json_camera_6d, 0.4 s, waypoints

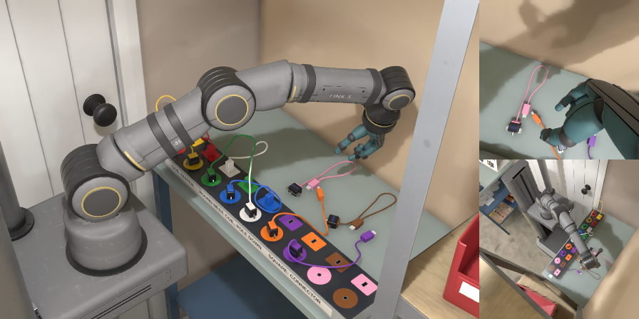R 221 -13 1322, -68 52 52, 70 27 66, 21, tips 12 16 105, 12 63 105, 5 37 62. Base. Camera 1838, 1 -76 -65
{"arm": {"position": [0.221, -0.013, 1.322], "rotation": [-0.201, -0.812, 0.548, 0.702, 0.270, 0.659], "gripper": 0.021, "thumb": [0.012, 0.016, 0.105], "index": [0.012, 0.063, 0.105], "middle": [0.005, 0.037, 0.062]}, "base": [0.000, 0.000, 0.000]}

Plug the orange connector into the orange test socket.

{"arm": {"position": [0.238, 0.006, 1.352], "rotation": [-0.505, -0.845, 0.177, 0.596, -0.193, 0.779], "gripper": 0.021, "thumb": [0.012, 0.015, 0.105], "index": [0.012, 0.062, 0.105], "middle": [0.005, 0.037, 0.062]}, "base": [0.000, 0.000, 0.000]}
